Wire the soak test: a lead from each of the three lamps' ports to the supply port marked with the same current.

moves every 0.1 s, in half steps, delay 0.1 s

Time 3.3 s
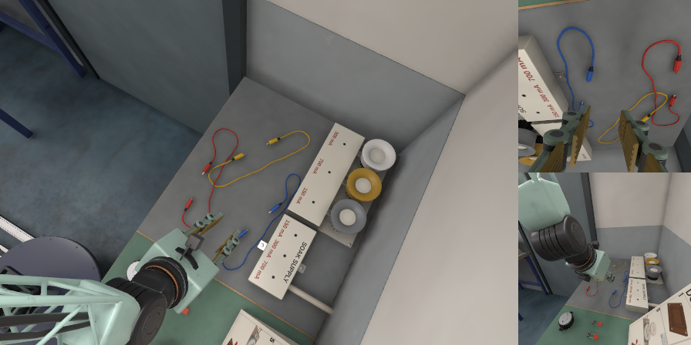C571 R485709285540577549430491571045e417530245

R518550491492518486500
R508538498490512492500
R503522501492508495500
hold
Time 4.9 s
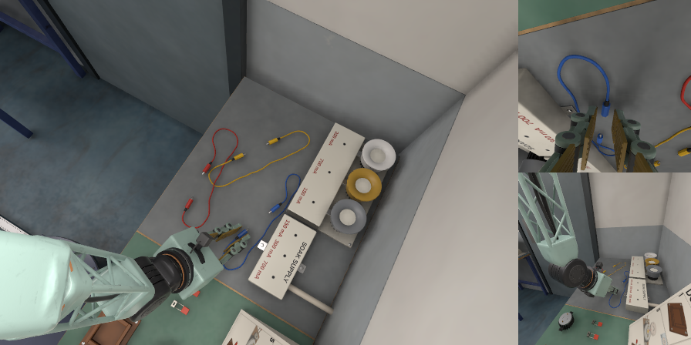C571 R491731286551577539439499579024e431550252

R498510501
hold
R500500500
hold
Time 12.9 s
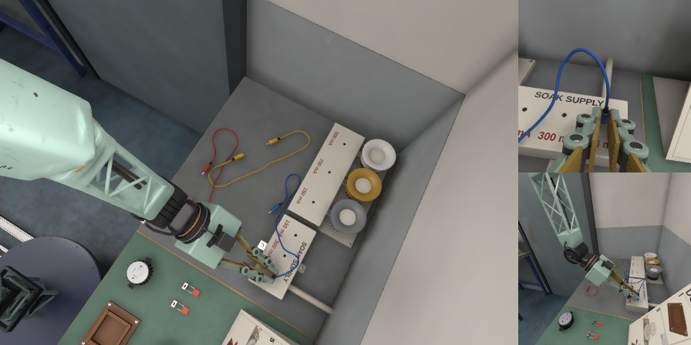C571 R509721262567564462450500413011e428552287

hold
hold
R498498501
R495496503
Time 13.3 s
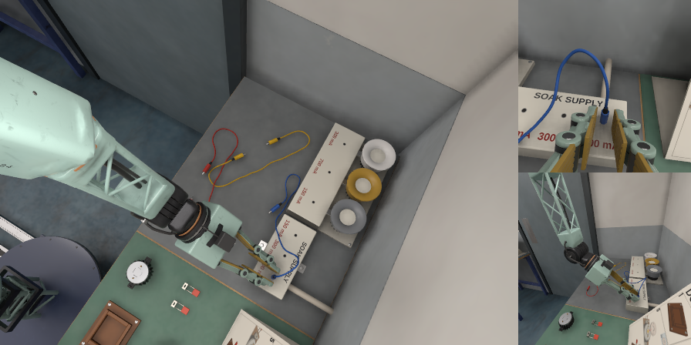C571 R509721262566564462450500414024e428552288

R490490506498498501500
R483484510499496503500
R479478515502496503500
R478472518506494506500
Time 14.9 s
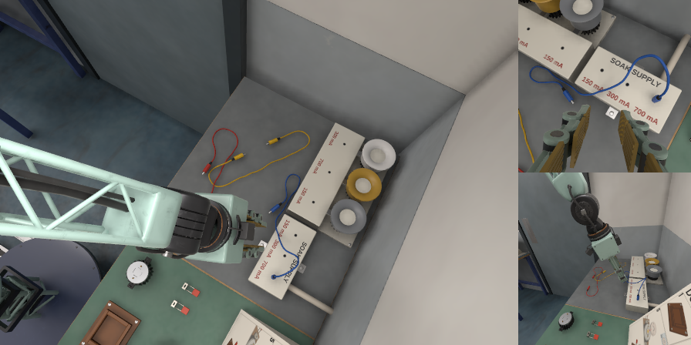C571 R503702284532594510494512401044e411524268

R525492541504468521500
R527498540501470521500
R528502542498470520500
R528506542497470518500
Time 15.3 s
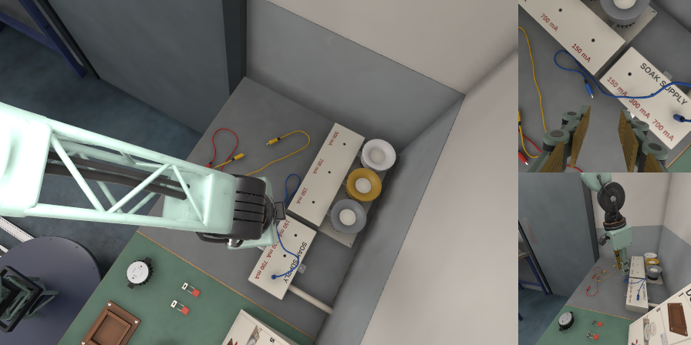C571 R508701292516598514512512402044e415529269

R528508539494470518500
R527514537492470517500
R529520536490472518500
R528524534487474517500
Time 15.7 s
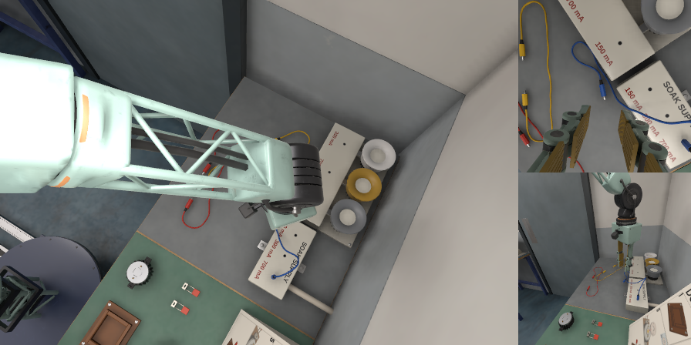C571 R515703301496600509535510407044e427546277

R528530534485474518500
R524534532483474518500
R520542525482476516500
R515544521480478517500
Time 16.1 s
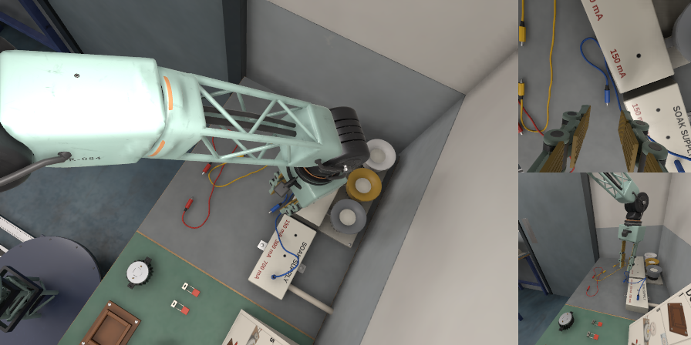C571 R520709308481598494552505415044e436568288

R511542514480482517500
R505538509482486513500
R502528503486490508500
R502520503490494503500
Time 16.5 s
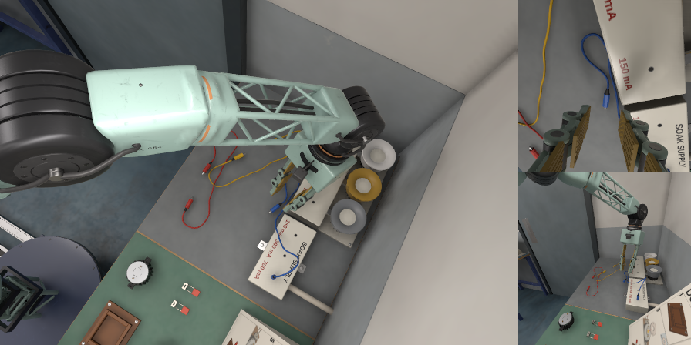C571 R521717310471594480561502421044e442590297

R501512502494498501500
hold
R500502500
R500502500500500500500
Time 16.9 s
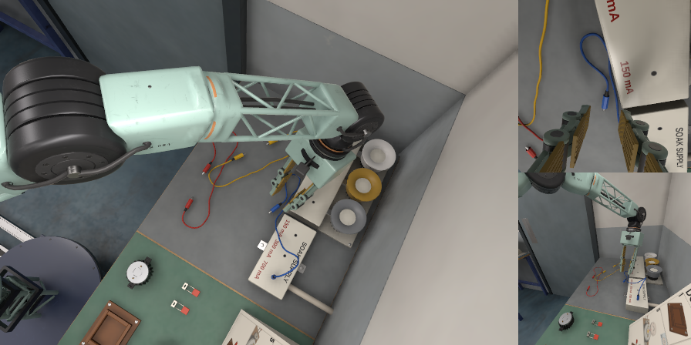C571 R521718310471593477562500421044e442593298

hold
hold
R496508498496500498474
R492516498491500494500
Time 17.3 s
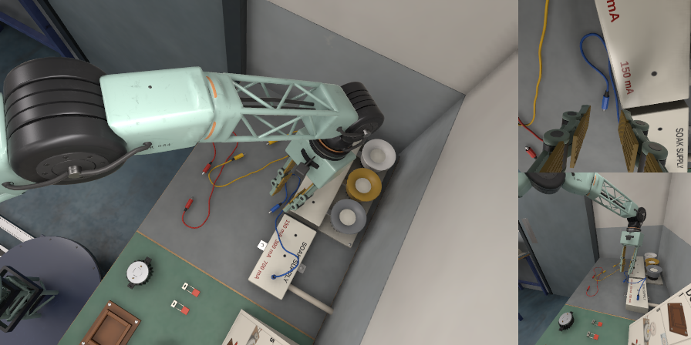C571 R521719310471593476562499421044e442593299

R487532498484500489500
R486542499479500485500
R489548502481498484500
R494540501484498486500
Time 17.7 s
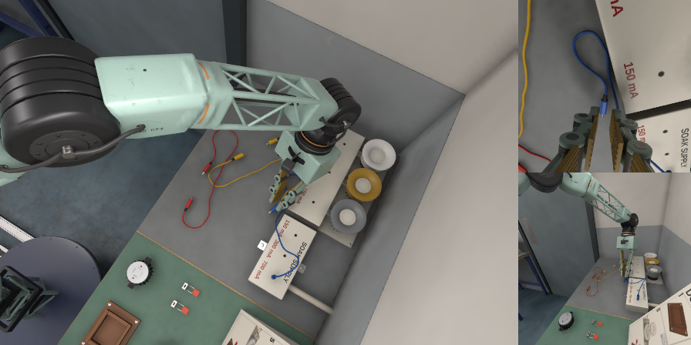C571 R519727310480591464561483422018e439591305

R497528502489500490500
R497518502
R495508503501500502500
R492504510509500506500
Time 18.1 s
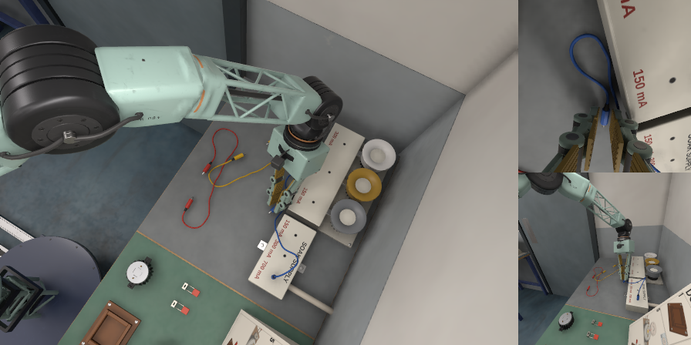C571 R518732310483590461560478423018e439592308

R493504511516500511500
R492506510522500517500
R497510502522500517500
R499514498518500515500
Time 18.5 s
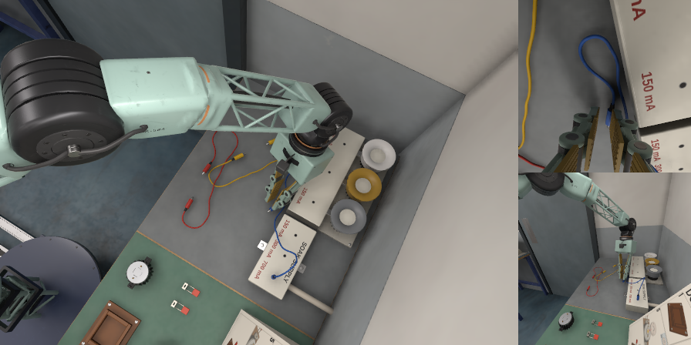C571 R517731312474592472562493422018e441594303

R499516498512500509500
hold
hold
hold
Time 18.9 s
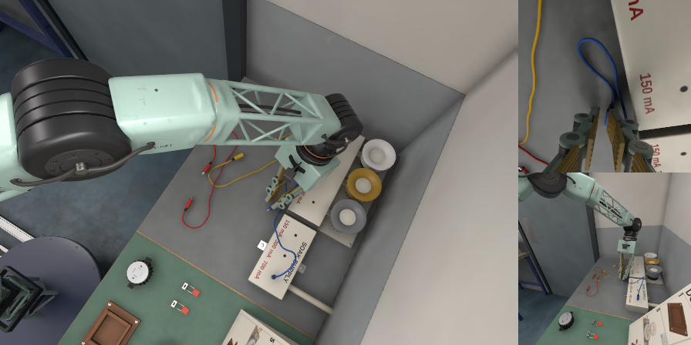C571 R517731311471593476562499421017e443596300

hold
R497500502
R497486502
R495480496495500496500
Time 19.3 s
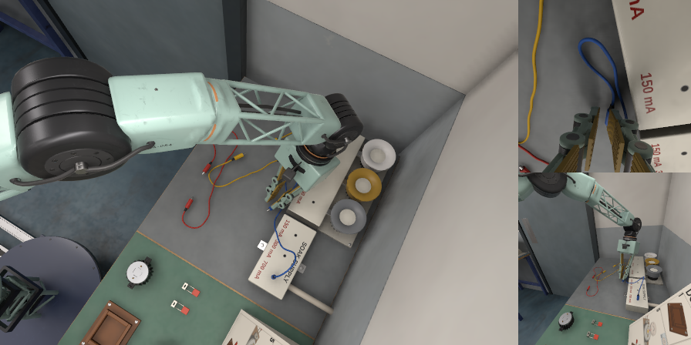C571 R516730312471593476562499421018e442595300

R494482490489500493500
R490490487488500491500
R491500482488500491500
R496500486491500494500
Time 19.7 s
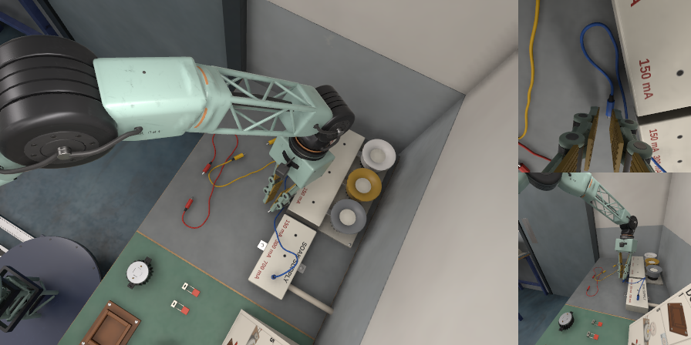C571 R515728309477592469561489422018e439588303

hold
hold
R499506498498494501500
R498512497498490501500
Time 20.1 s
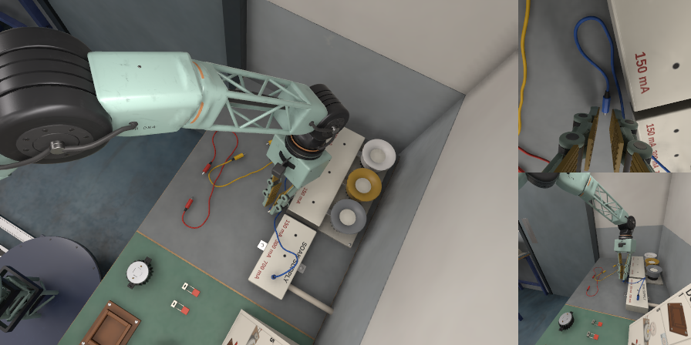C571 R515729308478592467562487423018e439587303

R499516498
R499514498
R500512500
R500506500
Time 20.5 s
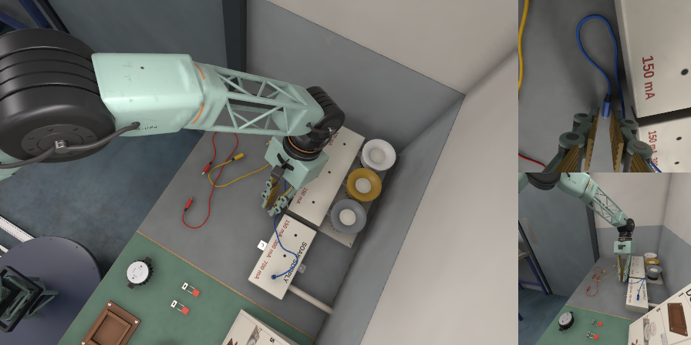C571 R514732307479592466564487425018e439588304

R498502504505498504500
R492502510510498508500
R491504512512500509500
R490504515512502509500
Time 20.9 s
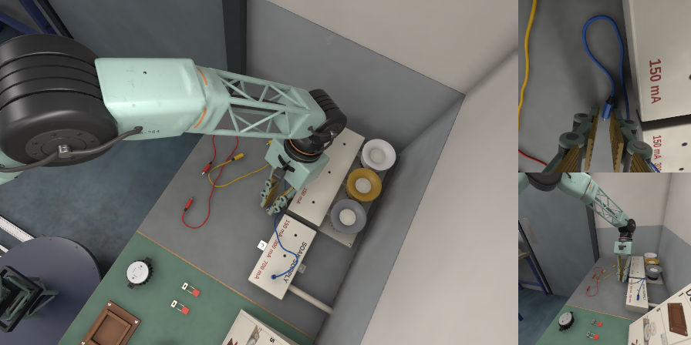C571 R513732309475592471566494425018e440590303

R502502515510502508500
R514502512
R515504510502500503500
R509504506
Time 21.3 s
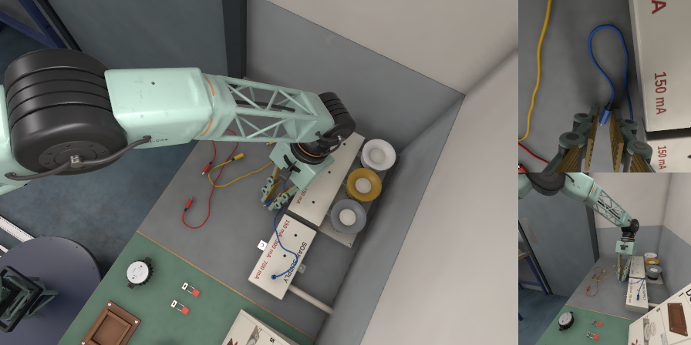C571 R515733312471592475565500424018e442596302

hold
hold
R502500499
hold
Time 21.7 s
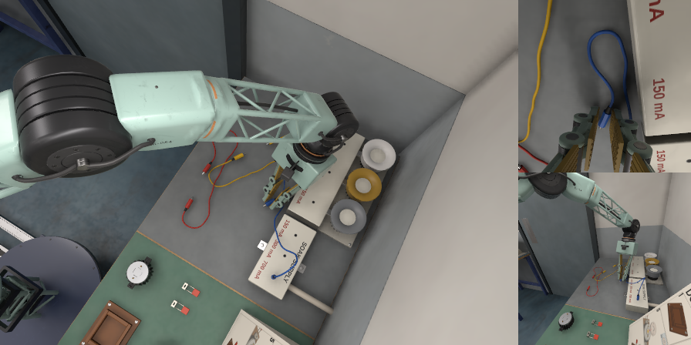C571 R515733312471592475565500424018e442597302

hold
R501500502
R502500503500500500482
hold
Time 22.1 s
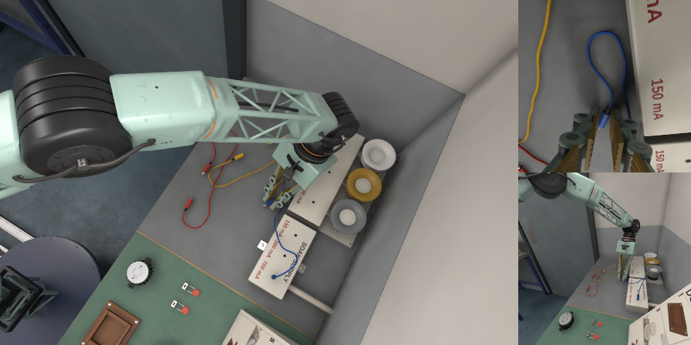C571 R516733313471592475565500424018e442597302

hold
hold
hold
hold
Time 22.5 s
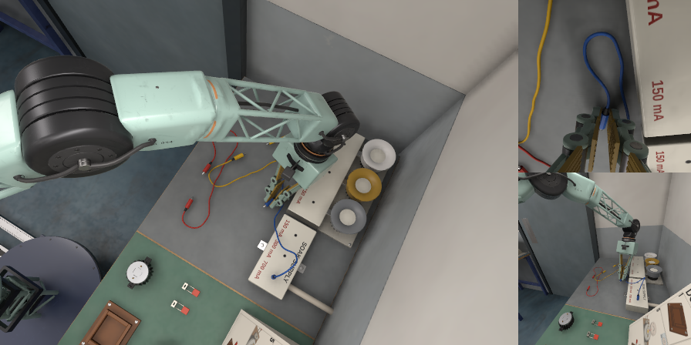C571 R516733313471592475565500424011e442597302

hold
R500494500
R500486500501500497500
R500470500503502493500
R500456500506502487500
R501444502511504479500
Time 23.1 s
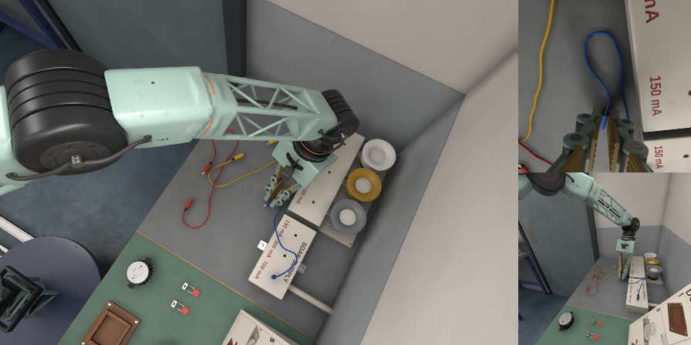C571 R516729313474594476565499424012e440587301

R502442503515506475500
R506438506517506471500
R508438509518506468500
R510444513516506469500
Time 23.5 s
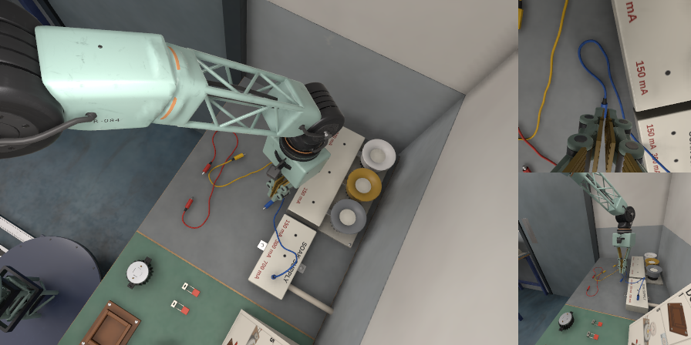C571 R517716314493599487561494421000e430560296

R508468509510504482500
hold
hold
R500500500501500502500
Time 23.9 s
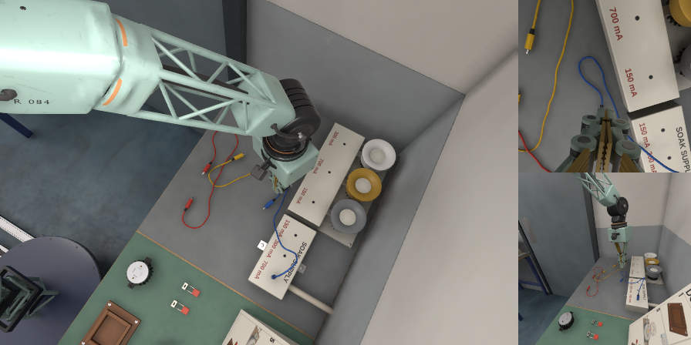C571 R518711315505600493558492419000e426552294

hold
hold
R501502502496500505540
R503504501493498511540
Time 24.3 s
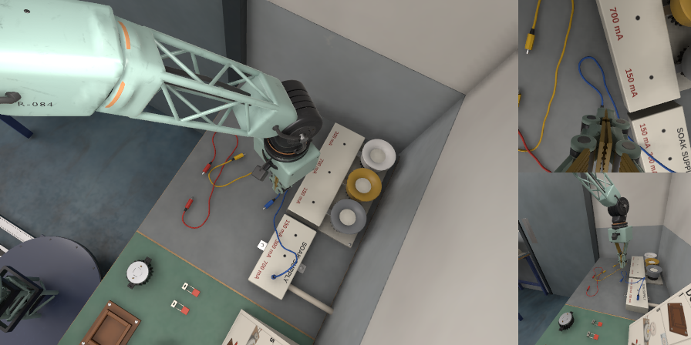C571 R518711315504600493558492419000e427554294

R504512500487496522540
R501514497483494529540
R502518499479494531536
R500520500479494531500
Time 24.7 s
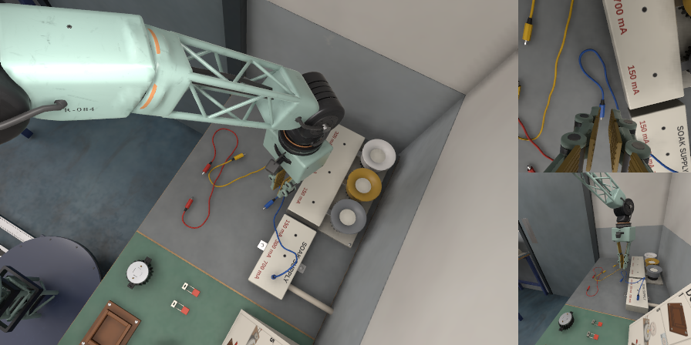C571 R518712315487598483562495422029e434571299

R499520498480496529500
R499520498481496526500
R498516497484496524500
R499518498486496523500
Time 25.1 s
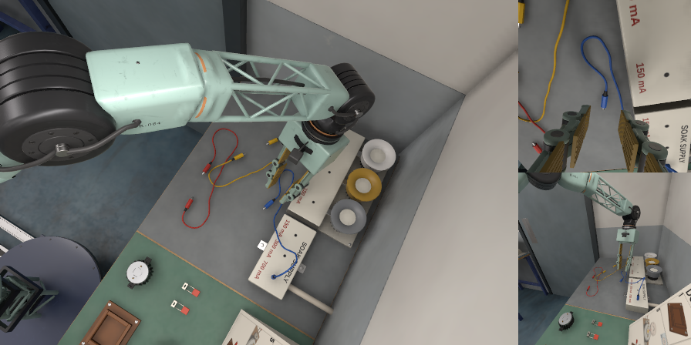C571 R519716315469590470566498425044e442599305

R496514498488496519500
R497512499489498513500
R497506499492498510500
hold
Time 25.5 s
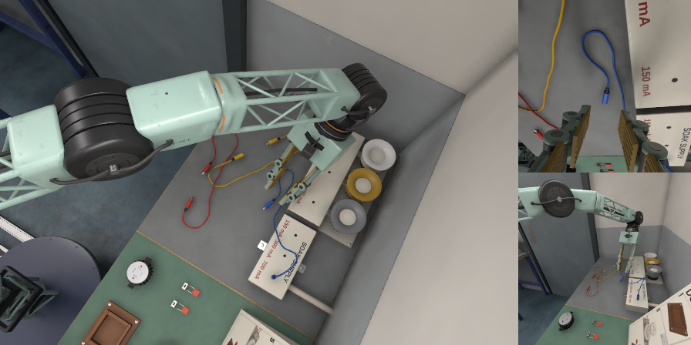C571 R519718315460584464567500426044e444621307

hold
hold
hold
R495508496500502500474
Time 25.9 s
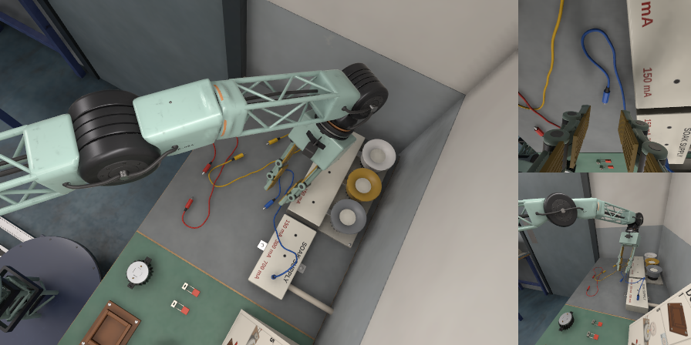C571 R518718315459583462568500426044e444624308

R490516492
R488534488500502500500
R487548489500502500500
R490554492500502500500
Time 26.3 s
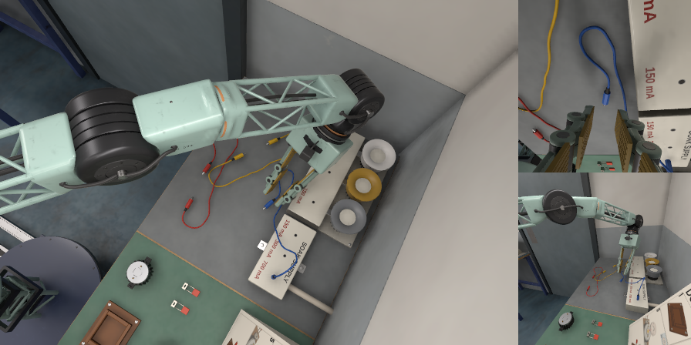C571 R516724313458583463566500425020e445622306

R494544494500502500500
R499532498
R500518500501502497500
R501508502
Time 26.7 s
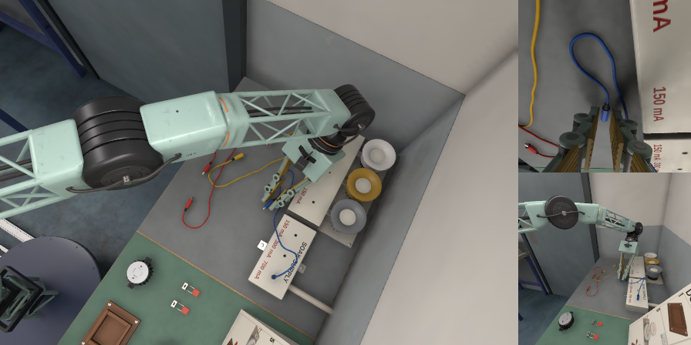C571 R515732312457582463566500425018e445626306

hold
hold
R502500499500500500482
hold
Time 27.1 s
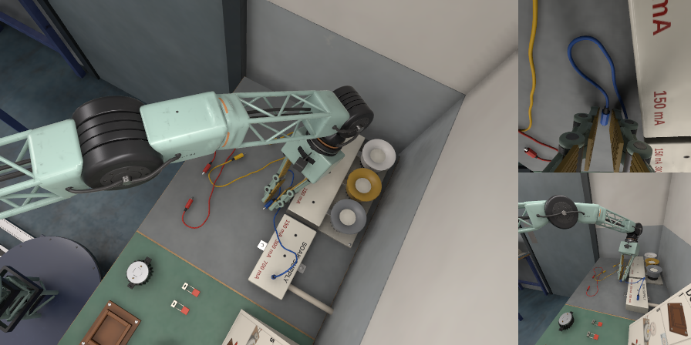C571 R515733312457583463565500424018e445626306

hold
hold
hold
hold
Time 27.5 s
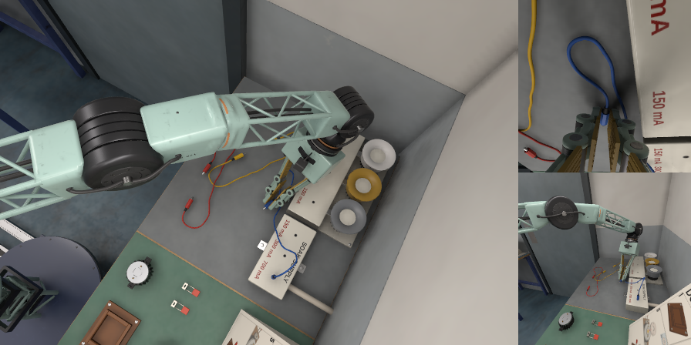C571 R515733312457583463565500424011e445626306

hold
R500494500
R500486500
R501470502504500495500
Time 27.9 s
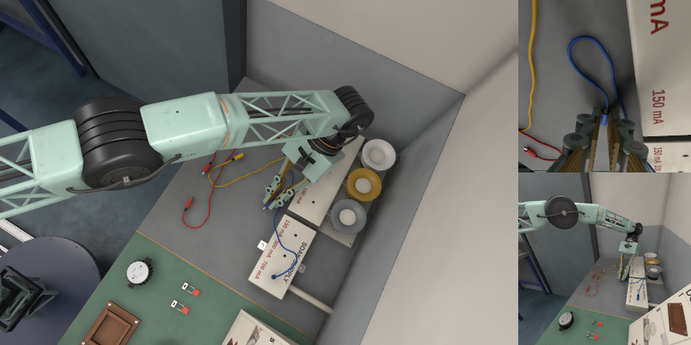C571 R515732312457583463565500424011e445625306

R501458502507500489500
R501452502510502482500
R502454503514502480500
R502454503515502479500
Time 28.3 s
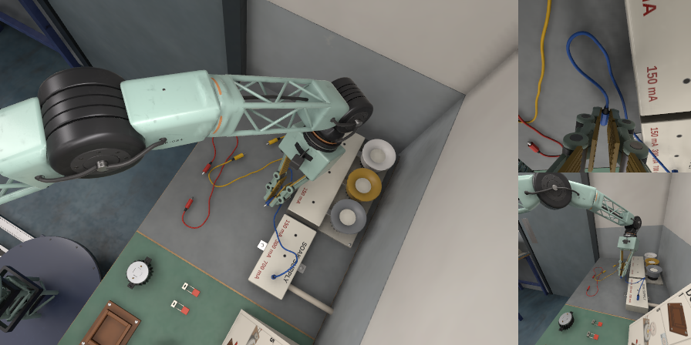C571 R515723312466589468564497424011e442599304

R504452507516504476500
R508448509517504473500
R512444512517504471500
R517446516519506470500
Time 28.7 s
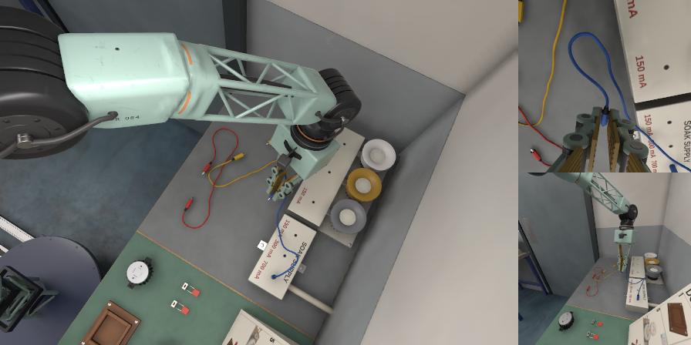C571 R517712314484596479562494422011e434571300

R520450521520506467500
R526460524521506466500
R530468526521506466500
R534478529520508467500
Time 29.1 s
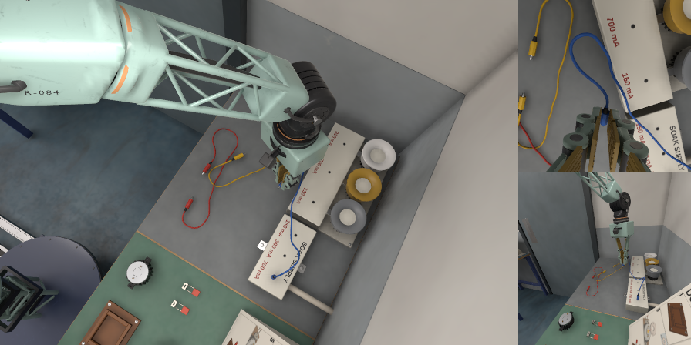C571 R522703319508600494556491417011e425550295

R536486528520508467500
R537494527520508467500
R539502525521508466500
R539510525521510466500
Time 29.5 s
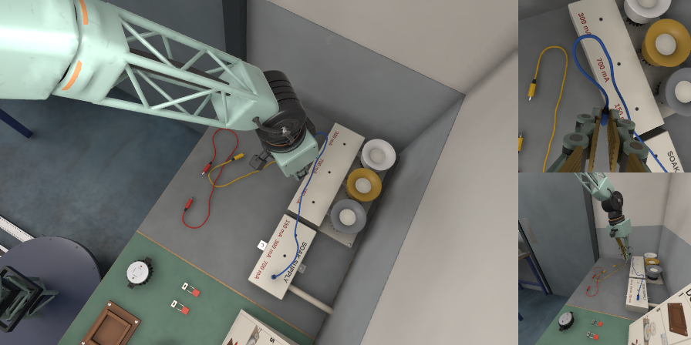C571 R530702325531595506548490413011e420543293

R539514521520510467500
R539520518520510467500
R538524517521510469500
R541528513520510467500
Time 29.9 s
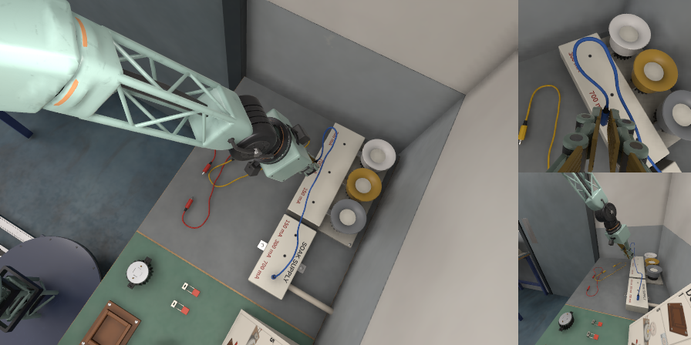C571 R539705329553583516538494408011e421544293

R540532508517510466500
R538536505517512466500
R534534503516512469500
R528530499514508473500
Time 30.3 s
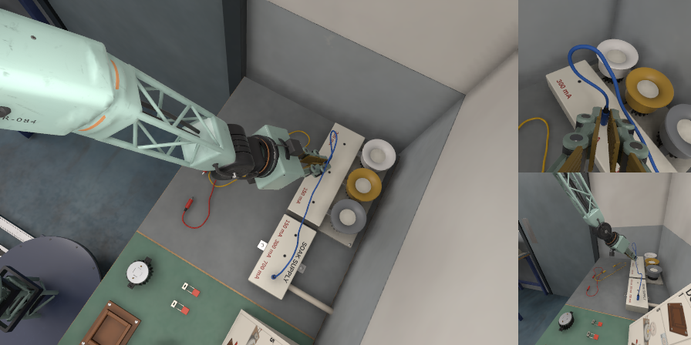C571 R547711330572566520529498404011e427554295

R522526498509506480500
R515518498506504487500
R509512499504502491500
hold
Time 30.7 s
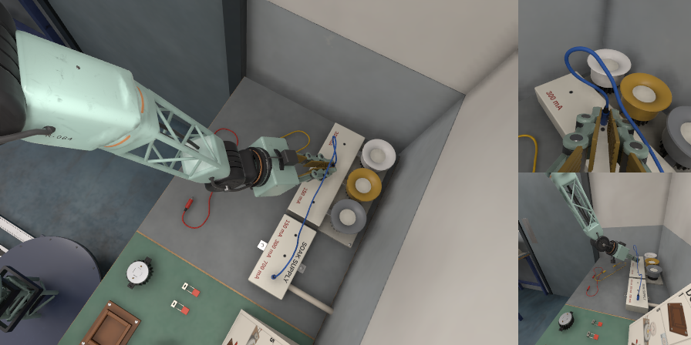C571 R550715329580557521526500403011e431562295

hold
hold
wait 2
R501502502
hold
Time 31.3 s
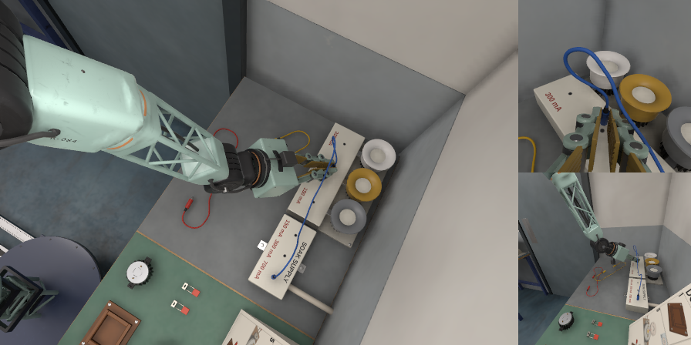C571 R550715329580556521526500403011e431563296

hold
R500500500
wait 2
R500506500
R499512498
R501514497
